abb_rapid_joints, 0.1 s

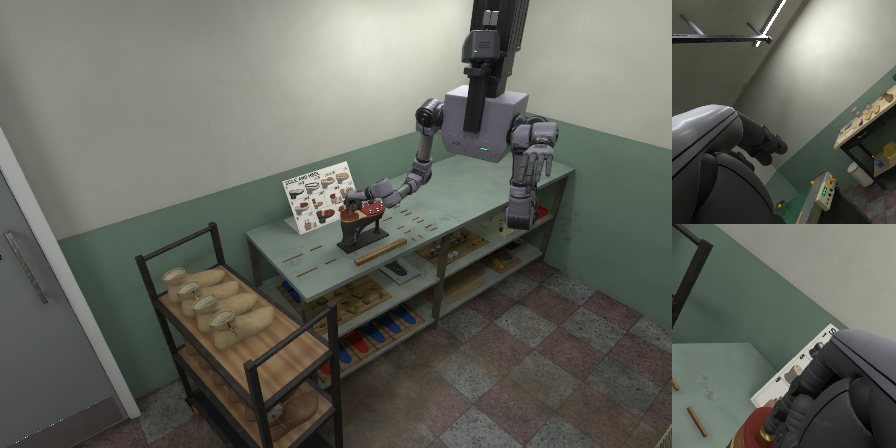R joints -16 9 111 -47 -82 83, 345 -452 225, 14 -32 -94, 20 -92 34, 0, tips 21 44 80, 20 47 124, 5 44 74, -11 40 66, -27 38 60. L joints 44 12 138 1 -105 0, 513 339 673, 63 20 -75, -77 -1 -64, 96, tips 15 12 123, 26 -105 124, 5 -106 125, -16 -106 122, -40 -102 103. Torso joints 658. Base. Camera 1676 587 1232, -65 -54 -54, -63 78 -3
T_ROB_R: MoveAbsJ [-16.2,8.6,111.0,-47.4,-81.7,83.2], vmax, fine, tool0;
T_ROB_R: g_MoveTo 0.0;
T_ROB_R: Set_thumb [21.0,44.3,80.1];
T_ROB_R: Set_index [20.4,46.7,124.4];
T_ROB_R: Set_middle [5.0,43.6,74.4];
T_ROB_R: Set_ring [-11.3,39.8,66.4];
T_ROB_R: Set_little [-27.1,37.8,59.6];
T_ROB_L: MoveAbsJ [43.8,12.4,138.1,0.6,-105.0,0.3], vmax, fine, tool0;
T_ROB_L: g_MoveTo 96.0;
T_ROB_L: Set_thumb [15.0,12.0,123.1];
T_ROB_L: Set_index [25.9,-105.4,124.4];
T_ROB_L: Set_middle [5.0,-106.2,125.3];
T_ROB_L: Set_ring [-16.1,-106.3,121.7];
T_ROB_L: Set_little [-39.7,-102.0,103.2];
Set_torso [658.2];
Set_base [0.0,0.0,0.0];

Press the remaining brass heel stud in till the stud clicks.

T_ROB_R: MoveAbsJ [-15.9,8.7,112.2,-47.1,-82.8,82.0], vmax, fine, tool0;
T_ROB_R: Set_thumb [21.5,44.4,80.8];
T_ROB_R: Set_index [20.4,47.0,125.0];
T_ROB_R: Set_middle [5.0,43.5,74.3];
T_ROB_R: Set_ring [-11.2,39.6,66.6];
T_ROB_R: Set_little [-27.0,37.7,60.3];
T_ROB_L: MoveAbsJ [43.9,12.3,138.0,0.5,-105.1,0.3], vmax, fine, tool0;
Set_base [-0.1,0.0,0.0];
